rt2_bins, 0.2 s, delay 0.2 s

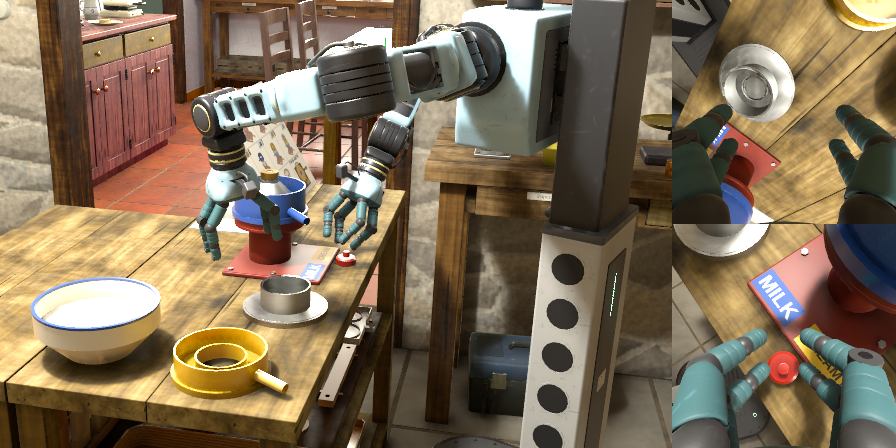R 343 120 60, 13 53 -84, 97 -24 1, 28, tips 18 -23 131, 19 22 131, -19 22 131, -19 -22 131. L 344 423 144, -7 -15 -99, 48 86 -17, 93, tips 19 54 131, 19 -54 131, -19 -54 131, -19 54 131. Base. Camera -511 1436 631, 52 -79 -33, -83 -56 2

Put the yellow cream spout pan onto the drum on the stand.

0 128 128 128 128 128 128 190 128 128 128 128 128 128 128 128 128 128 128 128 110 160 112 134 121 80 43 128 128 128 128 128 128 128 128 128 128 128 128 128 128 128
